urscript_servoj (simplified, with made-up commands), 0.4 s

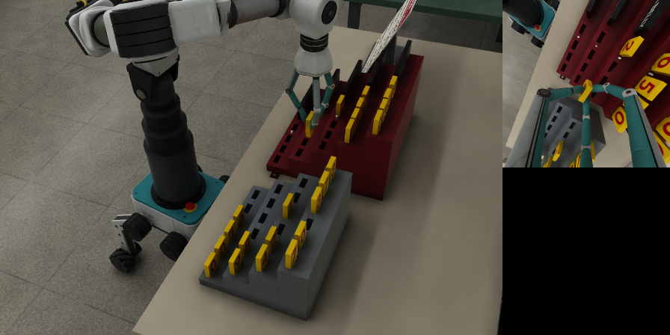R joints 124 28 -109 113 111 -77 70, 534 -37 950, 0 0 -100, 99 15 0, 16, tips 0 -11 201, 13 8 199, -14 8 200. Torso joints 271. Base. Camera 985 -941 1772, -41 59 -70, 85 53 -5
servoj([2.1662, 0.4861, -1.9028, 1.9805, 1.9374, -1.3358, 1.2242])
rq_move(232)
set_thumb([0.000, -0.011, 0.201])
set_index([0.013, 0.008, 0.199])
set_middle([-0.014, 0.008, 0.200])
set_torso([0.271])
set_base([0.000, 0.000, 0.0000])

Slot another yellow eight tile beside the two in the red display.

servoj([2.1179, 0.2978, -1.8724, 1.7892, 1.9522, -1.3338, 1.2281])
rq_move(254)
set_thumb([0.000, -0.001, 0.198])
set_index([0.011, 0.001, 0.198])
set_middle([-0.012, 0.000, 0.198])
set_base([0.000, 0.000, 0.0002])
